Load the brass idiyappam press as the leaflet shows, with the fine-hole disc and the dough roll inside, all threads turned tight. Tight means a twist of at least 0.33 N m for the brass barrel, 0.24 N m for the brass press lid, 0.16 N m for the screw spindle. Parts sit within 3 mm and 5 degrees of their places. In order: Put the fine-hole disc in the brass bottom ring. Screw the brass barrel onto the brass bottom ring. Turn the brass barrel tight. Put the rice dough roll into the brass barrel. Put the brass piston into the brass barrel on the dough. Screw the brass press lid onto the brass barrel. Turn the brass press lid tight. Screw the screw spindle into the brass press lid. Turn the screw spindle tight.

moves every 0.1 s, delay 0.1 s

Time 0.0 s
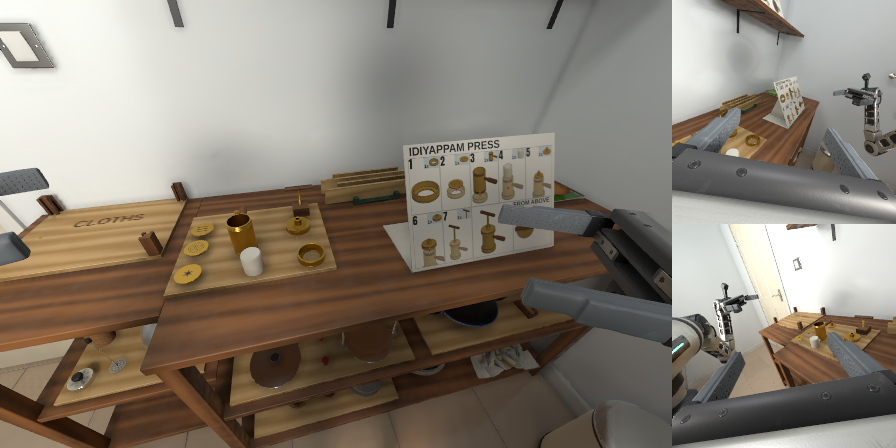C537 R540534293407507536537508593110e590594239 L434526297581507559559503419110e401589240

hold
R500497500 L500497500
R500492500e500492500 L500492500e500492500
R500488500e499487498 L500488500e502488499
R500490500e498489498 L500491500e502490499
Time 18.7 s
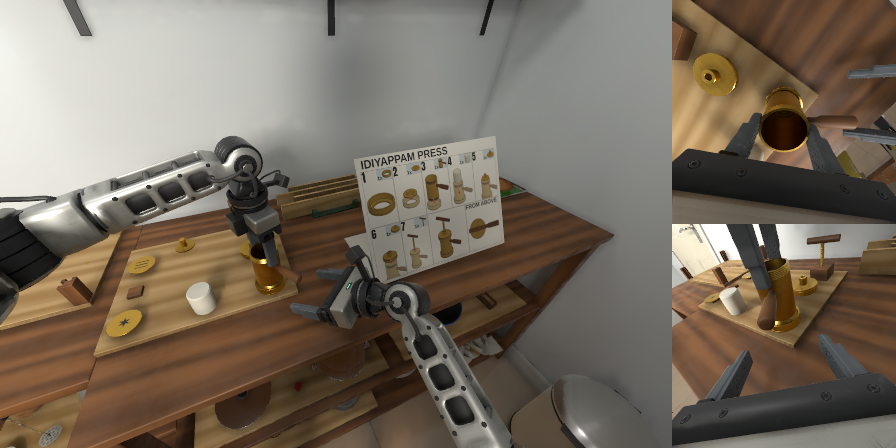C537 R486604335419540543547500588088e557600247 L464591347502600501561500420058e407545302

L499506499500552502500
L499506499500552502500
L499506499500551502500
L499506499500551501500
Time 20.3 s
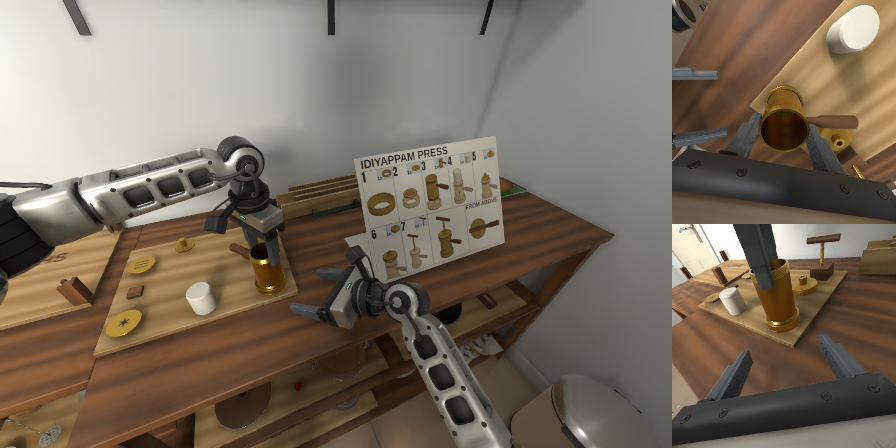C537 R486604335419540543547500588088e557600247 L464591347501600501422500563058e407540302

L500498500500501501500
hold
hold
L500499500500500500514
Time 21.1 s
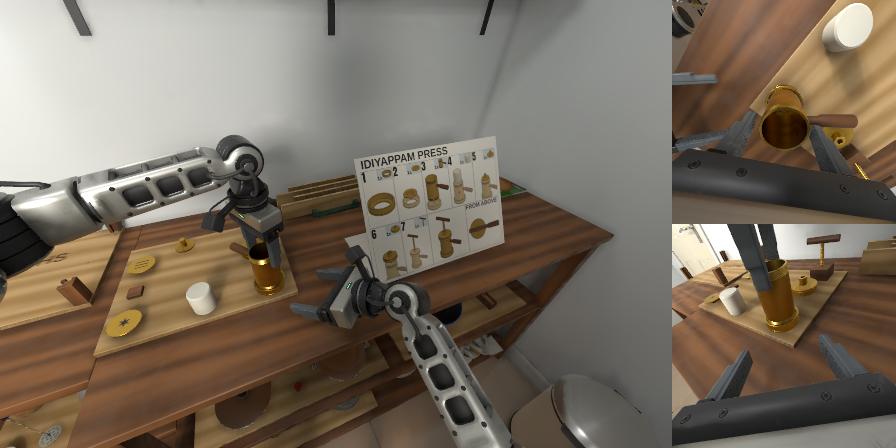C537 R486604335419540543547500588088e557600247 L464591347500600500424500565072e407540302

L500501499500466500500
L500501500500451500500
L500500500500447500500
L500500500500446500500
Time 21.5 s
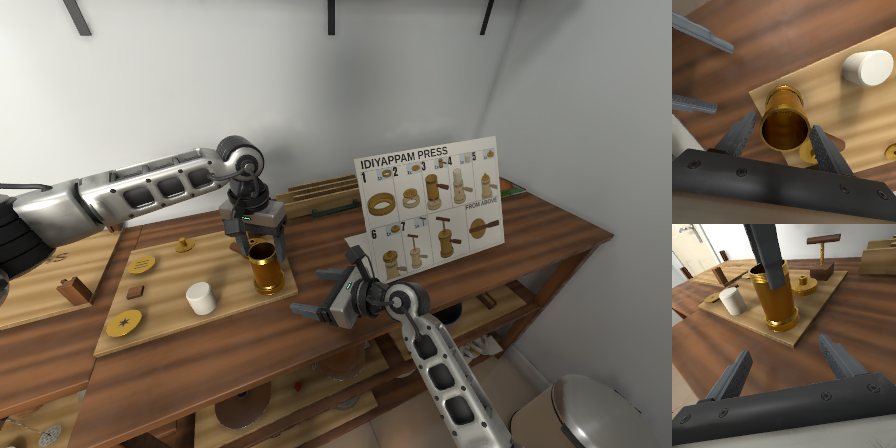C537 R486604335419540543547500588088e557600247 L464591347500600500401500515072e407540302

L501500500500446500500
L501500500500446500500e501498501
L500500500501446500500
L500500501501446500500
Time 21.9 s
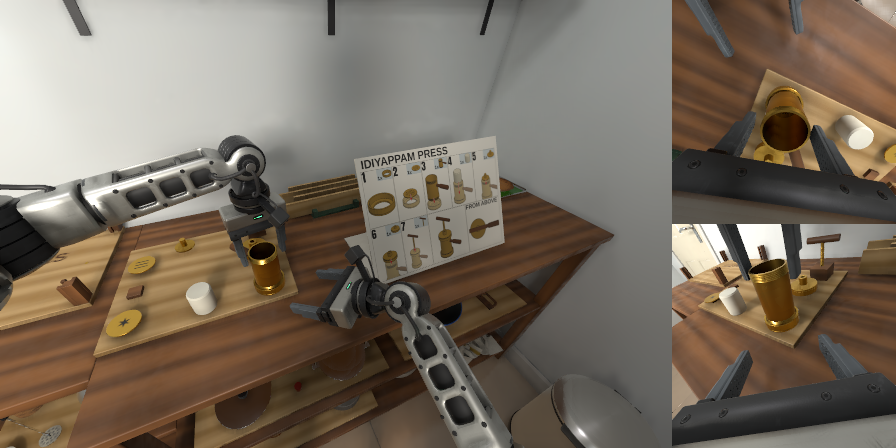C537 R486604335419540543547500588088e557600247 L464591347499600500422500437072e408541302

L500501500500447500500
L500500500500447500500
L500500500501446500500
L500500500501446500500
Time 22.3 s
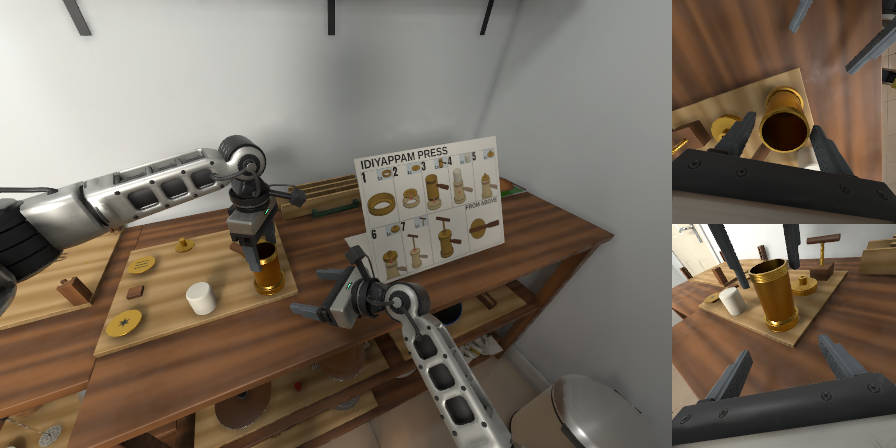C537 R486604335419540543547500588088e557600247 L464591347499600500493500400072e408542302

L500500500500447500500
L500500500500447500500
L500500500501446500500
L500500500501446500500
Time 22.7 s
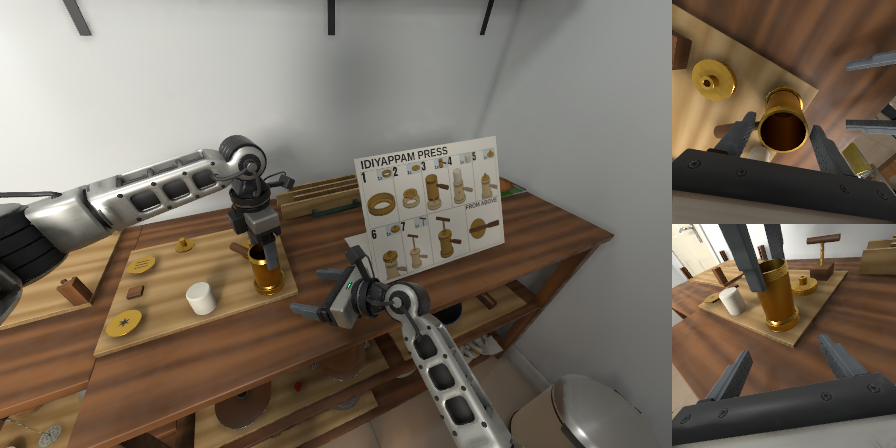C537 R486604335419540543547500588088e557600247 L464591347499600500569500427072e408544302

L500500500500446500500
L500500500500446500500
L500500500501447500500
L500501499501447500500
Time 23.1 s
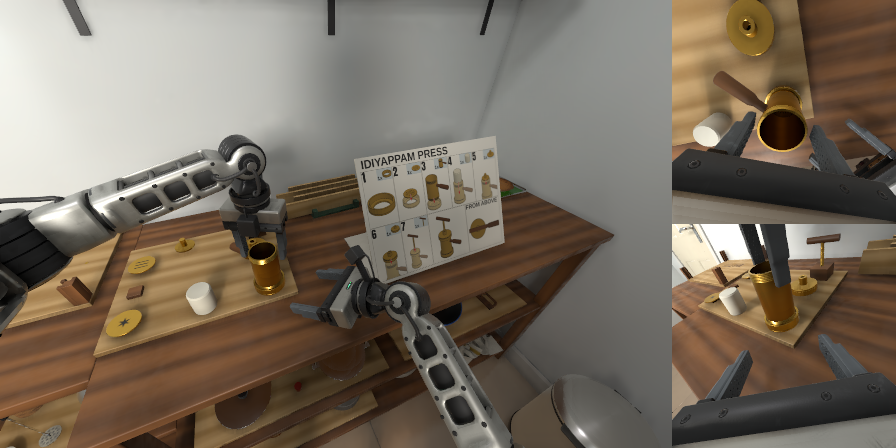C537 R486604335419540543547500588088e557600247 L464591347499600500600501502072e409545302

L500500500500446500500
L500500500500446500500
L500500500501447500500
L500500500501447500500
